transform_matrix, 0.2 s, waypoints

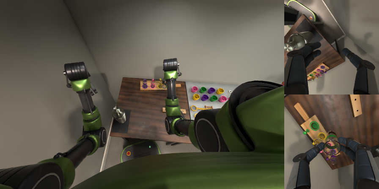R 537 -337 224, -1 0 -100, -77 64 1, 32, tips 0 -25 145, 12 25 146, -12 24 146. L 536 200 322, 0 0 -100, 90 43 0, 56, tips 0 37 146, 12 -35 146, -12 -35 146. Base. Head -15 60. Camera 99 -18 885, 48 -13 -87, -27 -96 0
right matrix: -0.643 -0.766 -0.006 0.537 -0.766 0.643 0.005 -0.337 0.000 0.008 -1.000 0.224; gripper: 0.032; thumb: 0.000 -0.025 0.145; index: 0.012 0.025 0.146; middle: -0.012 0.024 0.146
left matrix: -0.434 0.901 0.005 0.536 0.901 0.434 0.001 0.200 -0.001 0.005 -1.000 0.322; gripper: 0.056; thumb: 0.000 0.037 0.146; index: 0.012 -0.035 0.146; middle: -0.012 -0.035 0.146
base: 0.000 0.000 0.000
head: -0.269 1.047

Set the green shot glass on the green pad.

right matrix: -0.643 -0.766 -0.002 0.575 -0.766 0.643 -0.001 -0.390 0.002 0.001 -1.000 0.217; gripper: 0.017; thumb: 0.000 -0.017 0.143; index: 0.012 0.018 0.144; middle: -0.012 0.017 0.144
left matrix: -0.434 0.901 0.005 0.536 0.901 0.434 0.001 0.199 -0.001 0.005 -1.000 0.322; thumb: 0.000 0.037 0.145; index: 0.012 -0.036 0.146; middle: -0.012 -0.036 0.146
